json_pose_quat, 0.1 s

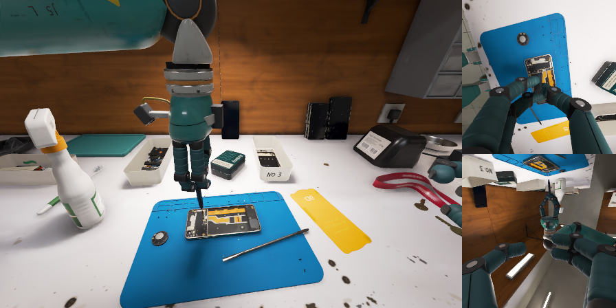R 338 -223 932, 50 87 0, -87 50 -1, 33, tips 0 -26 130, 12 25 131, -12 24 131. L 437 51 864, 1 1 -100, 99 -16 1, 0, tips 0 9 145, 12 -7 147, -12 3 143. Base. Head -1 29. Camera 199 -1 1047, 88 -1 -48, -1 -100 0
{"right": {"position": [0.338, -0.223, 0.932], "rotation": [0.613, -0.356, 0.612, 0.352], "gripper": 0.033, "thumb": [0.000, -0.026, 0.130], "index": [0.012, 0.025, 0.131], "middle": [-0.012, 0.024, 0.131]}, "left": {"position": [0.437, 0.051, 0.864], "rotation": [0.001, -0.762, -0.648, -0.007], "gripper": 0.000, "thumb": [0.000, 0.009, 0.145], "index": [0.012, -0.007, 0.147], "middle": [-0.012, 0.003, 0.143]}, "base": [0.000, 0.000, 0.000], "head": [-0.010, 0.498]}

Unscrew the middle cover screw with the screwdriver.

{"right": {"position": [0.338, -0.222, 0.932], "gripper": 0.034, "middle": [-0.012, 0.025, 0.131]}, "left": {"position": [0.438, 0.048, 0.863], "rotation": [0.003, -0.659, -0.752, -0.006], "thumb": [0.000, -0.004, 0.140], "index": [0.012, 0.010, 0.139], "middle": [-0.012, 0.006, 0.142]}, "head": [-0.010, 0.495]}
